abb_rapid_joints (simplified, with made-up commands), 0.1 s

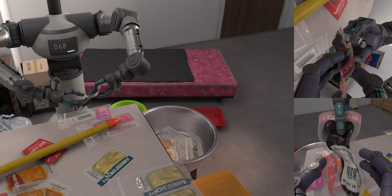R joints 109 29 46 91 -134 32 141, 409 5 698, 20 95 -26, 98 -20 0, 36, tips 0 -24 96, 8 23 97, -8 23 97. L joints 116 9 17 54 35 -81 66, 418 52 714, -21 -80 -56, -14 -54 83, 0, tips 0 5 98, 8 -4 97, -8 -5 98. Torso joints 18. Camera 1243 -89 1242, -77 30 -55, 36 93 1
T_ROB_R: MoveAbsJ [109.2,29.5,46.4,91.0,-133.6,31.6,140.6], v10, fine, tool0;
T_ROB_R: g_MoveTo 35.7;
T_ROB_R: Set_thumb [0.0,-24.0,96.3];
T_ROB_R: Set_index [7.6,22.8,96.7];
T_ROB_R: Set_middle [-7.6,23.4,96.7];
T_ROB_L: MoveAbsJ [116.0,8.9,17.3,53.7,35.3,-80.6,66.4], v10, fine, tool0;
T_ROB_L: g_MoveTo 0.0;
T_ROB_L: Set_thumb [0.0,4.8,97.9];
T_ROB_L: Set_index [7.6,-3.9,97.1];
T_ROB_L: Set_middle [-7.6,-4.9,97.9];
Set_torso [17.9];

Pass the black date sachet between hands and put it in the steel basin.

T_ROB_R: MoveAbsJ [112.2,32.6,43.5,93.1,-134.6,33.9,141.3], v150, fine, tool0;
T_ROB_R: g_MoveTo 51.6;
T_ROB_R: Set_thumb [0.0,-33.2,96.3];
T_ROB_R: Set_index [7.6,32.9,96.7];
T_ROB_R: Set_middle [-7.6,32.6,96.6];
T_ROB_L: MoveAbsJ [117.2,12.7,15.2,55.1,34.5,-81.0,66.7], v200, fine, tool0;
T_ROB_L: Set_thumb [0.0,-11.7,89.2];
T_ROB_L: Set_index [7.6,7.4,91.8];
T_ROB_L: Set_middle [-7.6,7.9,91.8];
